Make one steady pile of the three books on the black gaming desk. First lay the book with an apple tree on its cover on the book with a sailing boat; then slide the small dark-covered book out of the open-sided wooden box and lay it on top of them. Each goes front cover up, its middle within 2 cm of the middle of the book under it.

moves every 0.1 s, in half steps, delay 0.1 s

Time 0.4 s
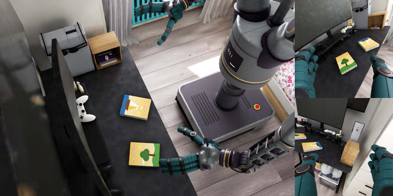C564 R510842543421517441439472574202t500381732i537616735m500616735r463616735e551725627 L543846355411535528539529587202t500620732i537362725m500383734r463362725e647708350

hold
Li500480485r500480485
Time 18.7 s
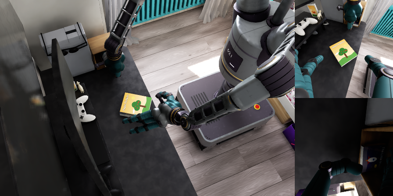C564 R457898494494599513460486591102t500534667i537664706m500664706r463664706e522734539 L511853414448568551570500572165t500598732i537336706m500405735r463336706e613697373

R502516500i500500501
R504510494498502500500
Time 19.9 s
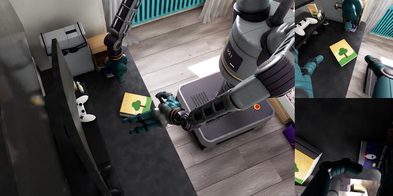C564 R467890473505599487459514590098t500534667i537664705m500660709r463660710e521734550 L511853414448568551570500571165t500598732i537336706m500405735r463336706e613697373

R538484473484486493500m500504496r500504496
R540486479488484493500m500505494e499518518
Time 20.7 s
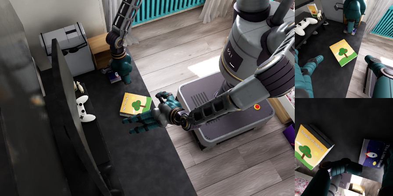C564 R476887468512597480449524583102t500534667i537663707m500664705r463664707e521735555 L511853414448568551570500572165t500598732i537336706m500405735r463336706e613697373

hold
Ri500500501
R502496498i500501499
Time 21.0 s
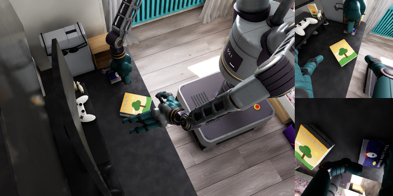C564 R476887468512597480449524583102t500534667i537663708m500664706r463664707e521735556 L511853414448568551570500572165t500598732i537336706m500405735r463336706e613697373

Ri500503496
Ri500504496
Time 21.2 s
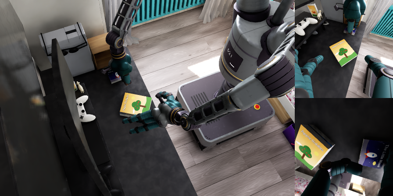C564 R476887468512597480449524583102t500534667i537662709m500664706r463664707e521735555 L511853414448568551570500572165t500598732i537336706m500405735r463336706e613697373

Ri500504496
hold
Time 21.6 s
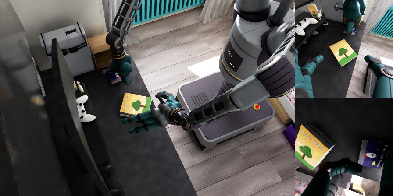C564 R476887467512597480449524583102t500534667i537662709m500664706r463664707e521735555 L511854414448568551570500572165t500598732i537336706m500405735r463336706e613697373

R506456496 L480512533504504504500t500492501i500506505m500513501r500507506
R512438497 L464520552506508506500t500500501i500499500m500501500r500500501
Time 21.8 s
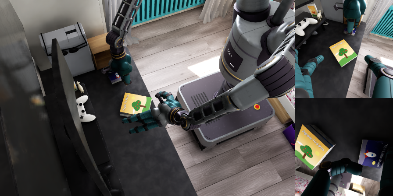C564 R476884467512597479449524583102t500534667i537662709m500664706r463664707e522732556 L510854416448567552571500571161t500597732i537337707m500408735r463336707e611700373

R526432500498500498500 L453526567507510509500t500494501i500503503m500508501r500503503e458568503
R547440513488502499500i500504496 L446532578507510509500t500502499i500497498m500494499r500496497e453578507
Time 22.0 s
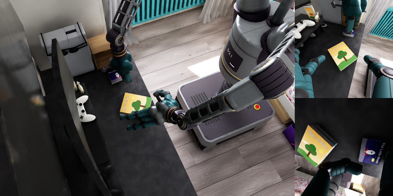C564 R478878467512597479449524583102t500534667i537662709m500664706r463664707e523725558 L505857422448565556573500568154t500595733i537337707m500412735r463339709e607706374

R566452527478502498500 L444536582507510511500t500501499e451584511
R583458540472502496500 L440534586509510511500i500494495e447590518
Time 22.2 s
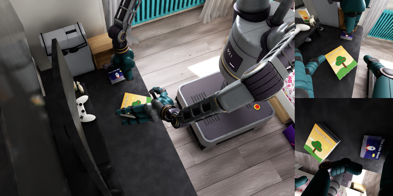C564 R485871469511596472450529581102t500533667i537661709m500664706r463664707e525719567 L498862433450560562577500564156t500594732i537339710m500410735r463337707e601714375

R591456543470502494500i500504496 L440534586507510511500i500496496e446586526
R595458543468502494500 L440534584502508506500i500498498e441568544
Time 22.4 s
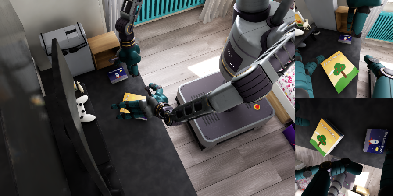C564 R492868472510593466450535579102t500534667i537661709m500664706r463664707e529715580 L493865440451557565580499561159t500595732i537337707m500408734r463336707e595722379

R595458543468504494500 L438532586494508502500e436548562
R597460543470502494500i500504496 L438530586488508497500
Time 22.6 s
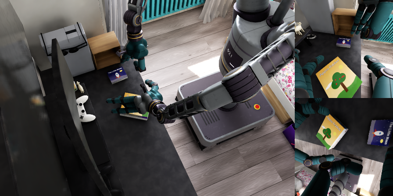C564 R504862476510588453451545575102t500534667i537661710m500664706r463664706e534712593 L485870451454557568583500556159t500595732i537335706m500407734r463336707e588727385

R595460541470502494500 L436530586484508495500
R594462539470502494500i500504496e565552637 L436532586480508493500
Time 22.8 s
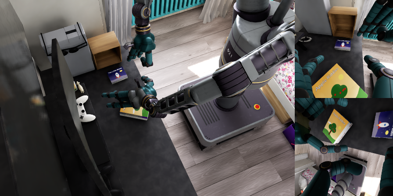C564 R512859479509584447452550572102t500533667i537660710m500664706r463664707e540712606 L480873458457560568585500553159t500595732i537335706m500407734r463336707e580729396

R588466538470502494500i500504496e569564631 L438530584480508493500
R574470531474500494500e566572617 L445524574482508495500
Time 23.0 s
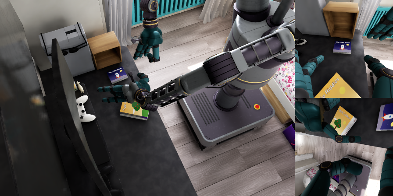C564 R521855483509579439453557567102t500533667i537660711m500664706r463664707e547714618 L473877467463565566587500549159t500595732i537335706m500407734r463336707e572732409

R559476522478500494500i500504496 L454520561484506497500
R541484513484500495500i500504496 L465514544486502499500
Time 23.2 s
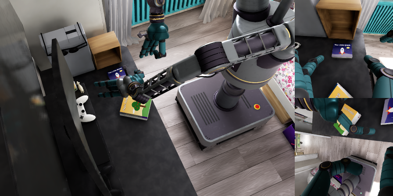C564 R528852486509574433454562563102t500533667i537659711m500664706r463664707e553718628 L468880475467569565589500545159t500595732i537335706m500407734r463336707e568734420

R528490506i500504496 L478508529490500501500
R514494503494498496500i500504496 L489502513
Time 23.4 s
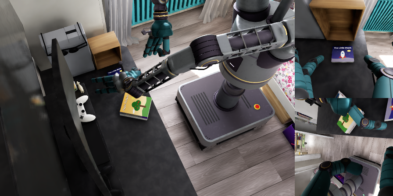C564 R532850488509571430455566560102t500534667i537658712m500664706r463664707e557721632 L464882479469572562590500544159t500595732i537335706m500407734r463336707e566735426

Ri500504496 L498498504498498502500
R502498498i500504496 L502496496
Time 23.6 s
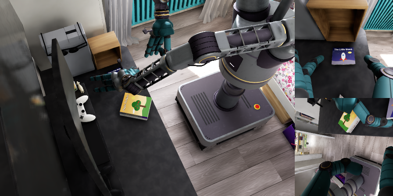C564 R533850488510570429455567559102t500534667i537657713m500664706r463664706e558723634 L463882481469573561590501544159t500595732i537335706m500407734r463336707e565735427

Ri500504496 L502494496
Ri500504496
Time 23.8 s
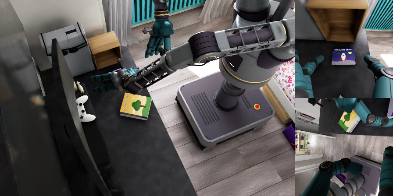C564 R533850488511569429455567559102t500534667i537655714m500664706r463664706e558724634 L463882480468573561589501545159t500595732i537335706m500407734r463336707e565734427

Ri500505496
Ri500505496
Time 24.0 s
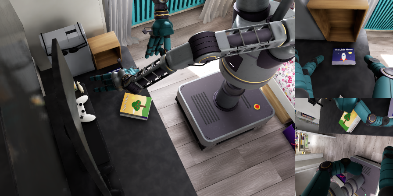C564 R533850488511569429455567559102t500534667i537654715m500664706r463664706e558724634 L463882480468573561589502545159t500595732i537335706m500407734r463336707e566734427

R504498498i500504496 L504494494
Ri500504496
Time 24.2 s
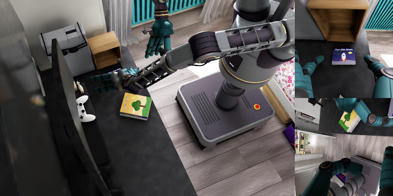C564 R533850488511569429455567559102t500534667i537658712m500664706r463664706e558724634 L463882480468573561589502545159t500595732i537335706m500407734r463336707e566734426

Ri500504496
hold
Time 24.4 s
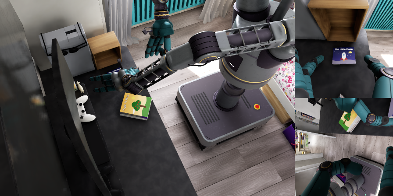C564 R533850488511569429455567559102t500534667i537659711m500664706r463664706e558724634 L463882480468573561589502545159t500595732i537335706m500407734r463336707e566734426

Ri500504496
L500502504t500495500m500506500
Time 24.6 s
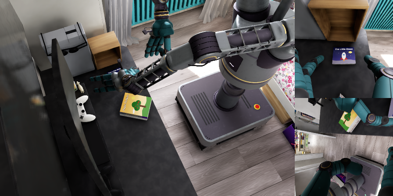C564 R533850488511569429455567559102t500534667i537662709m500664706r463664706e558724634 L463882480468573561589502545159t500595732i537335706m500407734r463336707e566734426

L491512513t500489500m500511500
L487524519500498500500t500488500m500513500
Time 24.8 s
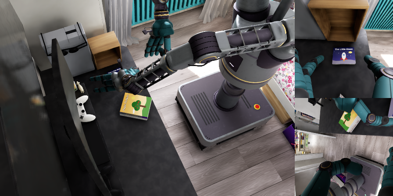C564 R533850488511569429455567559102t500534667i537664706m500664706r463664706e558724634 L463883480468573561589501545155t500593732i537335706m500410734r463336707e565736428

L487528519m500513500e493548514
L491530513t500495500m500513500e497544510
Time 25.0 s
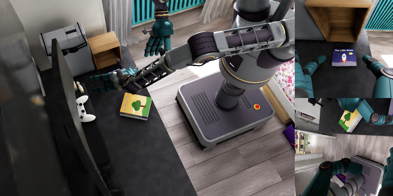C564 R533850488511569429455567559102t500534667i537664706m500664706r463664706e558724634 L461887483469573561589501545136t500585732i537335706m500421734r463336707e564741429

L496528506t500496500m500513500
R502496498 L500520504t500494500m500513500
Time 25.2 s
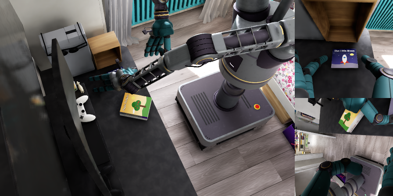C564 R533850488511569429455567559102t500534667i537664706m500664706r463664707e558724634 L460890484469573561589501545126t500583732i537335706m500429734r463336707e564744431

Lt500491500m500505500
L502498500t500490500m500505500
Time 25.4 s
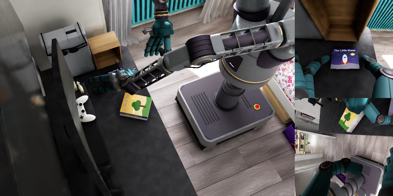C564 R533850488511569429455567559102t500534667i537664706m500664706r463664707e558724634 L460892484469573561589501545118t500581732i537335706m500434734r463336707e564746431

L502494498500498502500t500490500m500503500
L504496498t500491500
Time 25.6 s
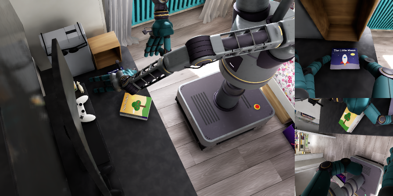C564 R533850488511569429455567559102t500534667i537664706m500664706r463664706e558724634 L460892484468573561589501545110t500575732i537335706m500436734r463336707e564746430

Lt500501500m500501500
Lt500495500i500504504m500512499r500502502
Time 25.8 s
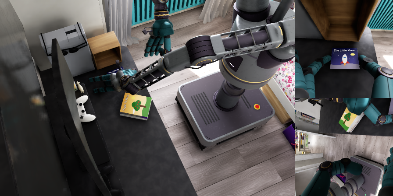C564 R533850488511569429455567559102t500534667i537664706m500664706r463664706e558724634 L460892484467572561589502546107t500572732i537335706m500436734r463336707e564745430

Lt500487499i500509508m500525497r500507506
Lt500479498i500510508m500533494r500511509
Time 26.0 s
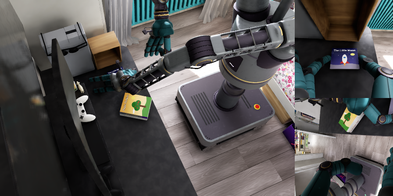C564 R533850488511569429455567559102t500534667i537664706m500664706r463664706e558724634 L460892484467572561589502546105t500572732i537337708m500438734r463337708e564745430

Lt500480498i500510508m500530495r500511509
Lt500479498i500510508r500510508
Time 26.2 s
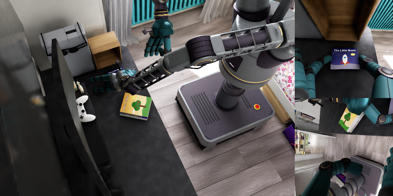C564 R533850488511569429455567559102t500534667i537664706m500664706r463664706e558724634 L460892484467573561589502546103t500571732i537345714m500440734r463344714e564745430

L504496500t500481499i500510507m500527496r500510507
Lt500483499i500511507m500526496r500510507
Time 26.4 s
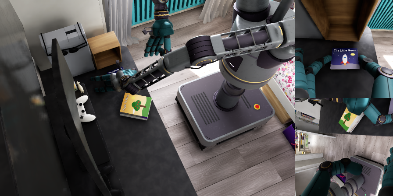C564 R533850488511569429455567559102t500534667i537664706m500664706r463664706e558724634 L460892484467573560589502546103t500571732i537349718m500439734r463347716e564745430

Lt500484499i500508505m500524497r500511507
Li500510506r500511507
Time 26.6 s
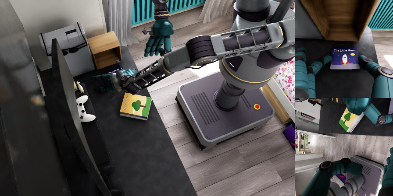C564 R533850488511569429455567559102t500534667i537664706m500664706r463664707e558724634 L460892484467573560589503546104t500571732i537358724m500439734r463352719e564745430

Lt500485499i500510506m500523497r500511507
L504496500r500511507
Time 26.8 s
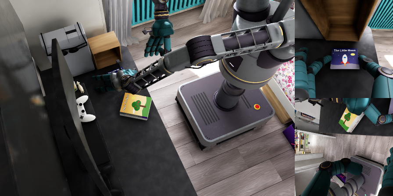C564 R533850488511569429455567559102t500534667i537664706m500664706r463664707e558724634 L460892484466573560589503546104t500571732i537362726m500439734r463354721e564744430

L508482499i500505502m500522497r500511507
L510464495t500486499i500503501r500511507
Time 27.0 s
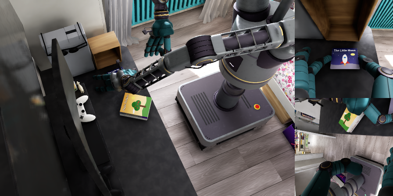C564 R533850488511569429455567559102t500534667i537664706m500664706r463664706e558724634 L460891484466573560589504546104t500571732i537367729m500439734r463357723e564743429

L511442487i500503501r500508505
R504496498 L510428479i500505502r500504502
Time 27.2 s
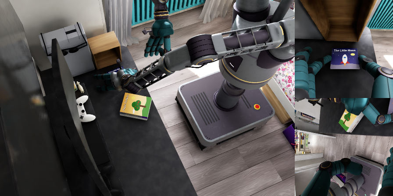C564 R533850488511569429455568559102t500534667i537664706m500664706r463664706e558725634 L461887484466573560589503546104t500571732i537370730m500439734r463365728e565738428

L516428471e511446483
L523438463502498498500i500505502e514452473
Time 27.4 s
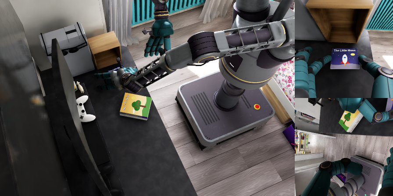C564 R533850488511569429455568559102t500534667i537664706m500664706r463664707e558725634 L462880481466573560588503547104t500571732i537372731m500439734r463368729e566731426

L527456458502486498500r500502501e521454457
L531474454502474498500
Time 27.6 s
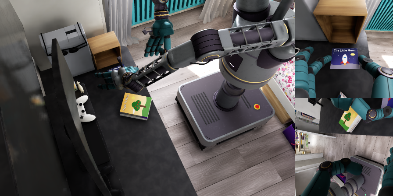C564 R533850488511569429455568559102t500534667i537664706m500664706r463664706e558725634 L465874476464573558586503551104t500571732i537375732m500439734r463368730e569724421

L540486447502468500500
L546492439502468500500
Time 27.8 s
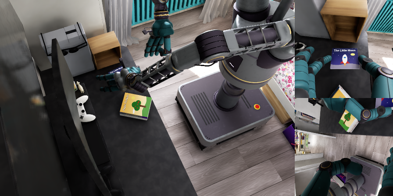C564 R533850488511569429455568559102t500534667i537664706m500664706r463664706e558725634 L468873471456573553579503561104t500571732i537376732m500439734r463369730e573720412

L540494447502474500500
L529494464504484498500
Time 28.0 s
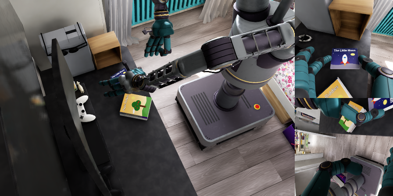C564 R533850488511569429455568559102t500534667i537664706m500664706r463664706e558725634 L472873465452573548573503568104t500571732i537376732m500439734r463370730e580720400

L520498477504488498500
L519498481502490500500t500483499m500528496r500501500
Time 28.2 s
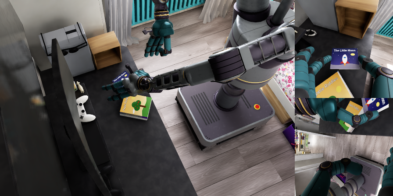C564 R533850487511569429455567559102t500534667i537664706m500664706r463664706e558725634 L474872461449573546568502573104t500571732i537376732m500439734r463370730e583721394

L523500482502490500500t500479498m500533494
L523498480504490500500t500478498m500534494r500501500
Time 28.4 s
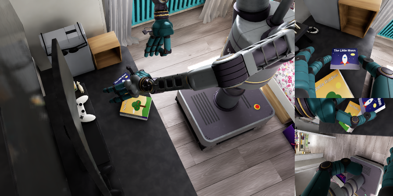C564 R533850488511569429455568559102t500534667i537664706m500664706r463664706e558725634 L475873460447573543566502575103t500571732i537376732m500439735r463371731e589726385

L525498482504490500500r500503501e564590414
L523496480504490502500m500534493r500504501e570596421
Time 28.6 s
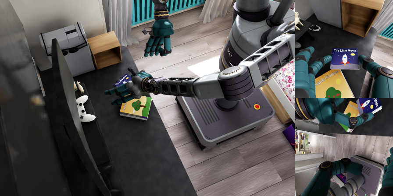C564 R533850488511569429455567559102t500534667i537664706m500664706r463664707e558724634 L477873457446573541562502578103t500571732i537376732m500439734r463371731e596735375

L522494477502488502500e565586436
L522496477504486502500e553570456
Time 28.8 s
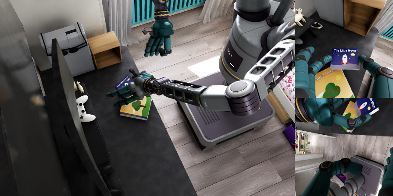C564 R533850488511569429455567559102t500534667i537664706m500664706r463664706e558725634 L479872454444573539559502581103t500571732i537376732m500440734r463374732e603745368

L520494477504486502500e549560463
L527494464502480502500e565574458
